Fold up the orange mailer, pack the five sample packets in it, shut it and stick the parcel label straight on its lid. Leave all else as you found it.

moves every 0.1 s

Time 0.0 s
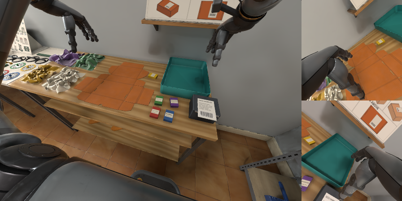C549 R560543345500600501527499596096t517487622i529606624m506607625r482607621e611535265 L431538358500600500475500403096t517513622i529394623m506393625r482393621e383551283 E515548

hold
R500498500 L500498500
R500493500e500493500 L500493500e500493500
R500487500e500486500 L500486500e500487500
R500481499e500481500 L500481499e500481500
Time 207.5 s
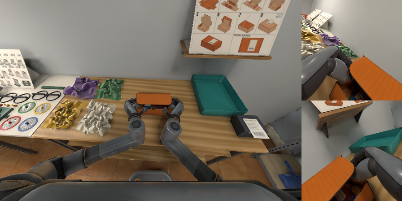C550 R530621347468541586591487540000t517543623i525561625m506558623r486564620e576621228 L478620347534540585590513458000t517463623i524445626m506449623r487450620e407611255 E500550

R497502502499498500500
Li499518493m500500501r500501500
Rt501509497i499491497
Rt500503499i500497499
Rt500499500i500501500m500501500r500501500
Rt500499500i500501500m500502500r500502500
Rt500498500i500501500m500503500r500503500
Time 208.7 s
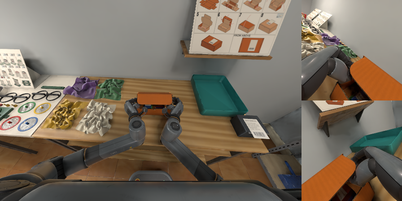C550 R529621347467541585590487541027t517528623i526573624m506570624r485576621e577620228 L478620347534541585590512458000t517463623i524446626m506448624r487451620e407611255 E500550

Ri500501500r500499500 Lt499484494m500503498r500501500
Ri500496501r500497500
Ri499495501m500499501r500496500
Rr500495500
hold
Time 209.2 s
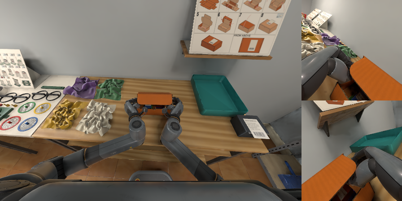C550 R529621347467542585590487541031t517524624i526572625m506570625r485572621e577620228 L478620347534541585590512458000t517464623i524446626m506450623r487452620e408611255 E500550

Ri500498500 Lt499483493i499518492m500501499r500501499
Ri500497500
Ri500497499
R501500499500499500500
R503496492498496499500
R505492485496494498500
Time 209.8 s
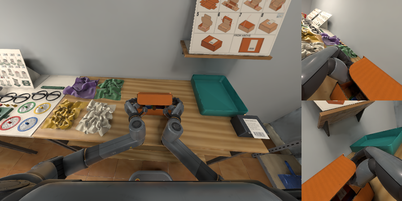C550 R530620345465543583589488544030t517524624i526570625m506570625r485570621e578620226 L479620347534541585590512458000t517464623i524447625m506450622r487453619e408611254 E500550

R506490482496492498500i500498500 Lm500500501r500499501
R508490483495489497500
R513491487492477492500i500501501e551471493
R516491492489466488500i500501500e571452503
R516490494489464488500i500501500e572438511
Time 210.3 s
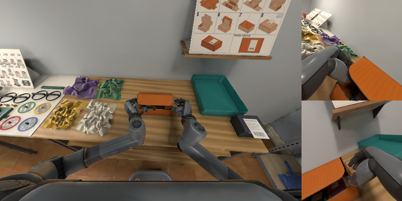C550 R535616337446559560566486574029t517524624i526570625m506570625r485570621e601606222 L479621347534541585590512458000t516464623i524447625m506450623r487452620e408611255 E500550

R514490494490467489500e565425519
R513491494490469489500e553419523
R512492495490471489500e538419524
R510492496491472490500e524417528
R506482501493475485500e512420535
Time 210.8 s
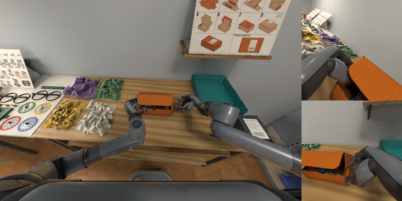C550 R540612332438578511511494599029t517524624i526570625m506570625r485570621e626564234 L479621347534541585590512458000t516464623i524447625m506450623r487452620e407611255 E500550

R502471507496480477500e502442535 Le499499501
R495463510500486472500e497481534
R488458512504490470500e493522540
R489466510505494476500e490533539 Lt500482493i499518492m500502498r500501499
R494484505502498488500
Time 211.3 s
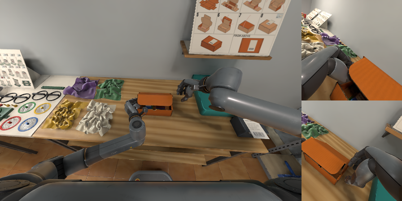C550 R538594336479598502484495599029t517524624i526570625m506570625r485570621e624558254 L479621347534541585590512458000t516465623i524448625m506450623r487452620e407611255 E500550

hold
Lm500499500
hold
hold
Lt500482494m500501500r500499501
R500501501
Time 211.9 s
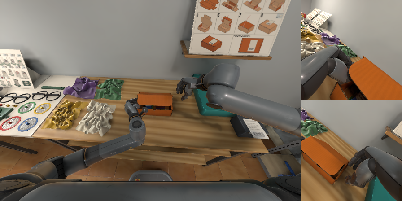C550 R538593337482598502484495599029t517524624i526570625m506570625r485570621e623559256 L479621347534541585590512458000t516465623i524448625m506450622r487453619e407611255 E500550

hold
hold
hold
R490500501504501498500t500495500i500505500m500505500r500505500e488545510
R482500503508504497500t500494500e471583517
